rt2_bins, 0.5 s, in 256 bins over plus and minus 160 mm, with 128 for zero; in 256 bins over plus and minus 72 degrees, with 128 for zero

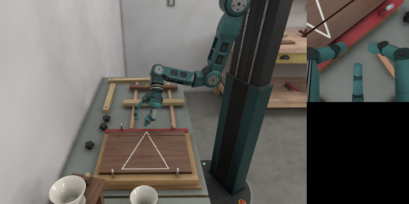R 480 -76 82, 48 -3 -88, -5 -100 1, 43, tips 0 -31 152, 25 15 151, -25 15 151. Base. Camera 867 758 739, -40 -76 -52, -88 47 -1

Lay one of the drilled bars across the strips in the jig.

0 115 53 132 60 143 183 164 128 128 128 128 128 128 128 128 128 128 128 128
